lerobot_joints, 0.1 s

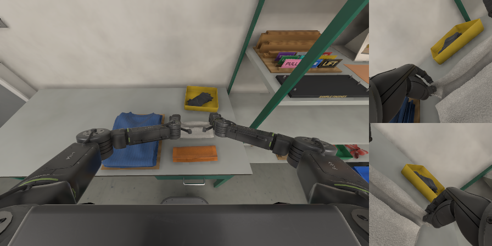R joints 49 40 -85 91 -1 -51 86, 578 -164 202, 27 0 -96, 96 1 27, 0, tips 12 28 105, 17 39 104, 4 40 106, -11 38 102, -23 40 92. L joints 53 22 -92 85 0 -64 92, 568 39 199, 26 1 -96, -96 -1 -26, 0, tips 16 -41 102, 17 -56 105, 2 -40 106, -11 -42 103, -24 -44 92. Torso joints 803. Base. Head 0 54. Camera 127 -1 825, 58 0 -82, 0 -100 0
{"right_j1.pos": 48.9, "right_j2.pos": 40.0, "right_j3.pos": -84.6, "right_j4.pos": 91.4, "right_j5.pos": -0.6, "right_j6.pos": -50.9, "right_j7.pos": 85.9, "right_grip.pos": 0, "right_thumb_x.pos": 12.3, "right_thumb_y.pos": 27.9, "right_thumb_z.pos": 104.7, "right_index_x.pos": 17.1, "right_index_y.pos": 39.3, "right_index_z.pos": 104.4, "right_middle_x.pos": 3.7, "right_middle_y.pos": 40.0, "right_middle_z.pos": 106.1, "right_ring_x.pos": -11.0, "right_ring_y.pos": 38.3, "right_ring_z.pos": 101.7, "right_little_x.pos": -23.3, "right_little_y.pos": 39.9, "right_little_z.pos": 92.2, "left_j1.pos": 52.9, "left_j2.pos": 21.8, "left_j3.pos": -91.8, "left_j4.pos": 85.1, "left_j5.pos": -0.3, "left_j6.pos": -63.8, "left_j7.pos": 92.0, "left_grip.pos": 0, "left_thumb_x.pos": 16.2, "left_thumb_y.pos": -41.3, "left_thumb_z.pos": 102.1, "left_index_x.pos": 17.1, "left_index_y.pos": -55.7, "left_index_z.pos": 104.5, "left_middle_x.pos": 2.3, "left_middle_y.pos": -39.6, "left_middle_z.pos": 106.0, "left_ring_x.pos": -10.9, "left_ring_y.pos": -42.1, "left_ring_z.pos": 102.5, "left_little_x.pos": -23.7, "left_little_y.pos": -43.7, "left_little_z.pos": 91.8, "t1.pos": 803.4, "forward.pos": 0.0, "left.pos": 0.0, "turn_left.pos": 0.0, "pan.pos": -0.1, "tilt.pos": 54.5}

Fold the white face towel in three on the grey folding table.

{"right_j1.pos": 46.8, "right_j2.pos": 41.0, "right_j3.pos": -85.4, "right_j4.pos": 93.5, "right_j5.pos": -6.8, "right_j6.pos": -51.9, "right_j7.pos": 90.4, "right_grip.pos": 0, "right_thumb_x.pos": 16.9, "right_thumb_y.pos": 62.9, "right_thumb_z.pos": 86.7, "right_index_x.pos": 16.0, "right_index_y.pos": 23.6, "right_index_z.pos": 96.4, "right_middle_x.pos": 4.4, "right_middle_y.pos": 28.3, "right_middle_z.pos": 99.1, "right_ring_x.pos": -11.0, "right_ring_y.pos": 38.1, "right_ring_z.pos": 101.6, "right_little_x.pos": -23.3, "right_little_y.pos": 40.6, "right_little_z.pos": 92.1, "left_j1.pos": 50.7, "left_j2.pos": 22.6, "left_j3.pos": -92.6, "left_j4.pos": 87.2, "left_j5.pos": -6.3, "left_j6.pos": -65.2, "left_j7.pos": 95.6, "left_grip.pos": 0, "left_thumb_x.pos": 17.7, "left_thumb_y.pos": -65.4, "left_thumb_z.pos": 86.7, "left_index_x.pos": 16.7, "left_index_y.pos": -40.9, "left_index_z.pos": 99.7, "left_middle_x.pos": 4.3, "left_middle_y.pos": -29.1, "left_middle_z.pos": 99.3, "left_ring_x.pos": -10.9, "left_ring_y.pos": -42.0, "left_ring_z.pos": 102.5, "left_little_x.pos": -23.6, "left_little_y.pos": -43.7, "left_little_z.pos": 91.8, "t1.pos": 802.7, "forward.pos": 0.1, "left.pos": 0.2, "turn_left.pos": 0.0, "pan.pos": 0.0, "tilt.pos": 54.5}
